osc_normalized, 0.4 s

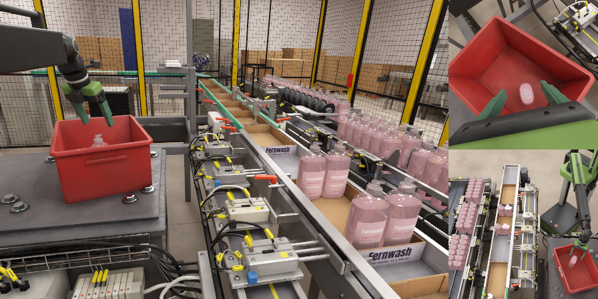R 766 655 178, 36 15 -92, 37 -93 0, 85. Camera 265 -194 425, 78 51 -36, 55 -83 3

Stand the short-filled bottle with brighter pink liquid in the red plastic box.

[-0.002, 0.001, 0.142, -0.008, 0.024, 0.001, -0.55]
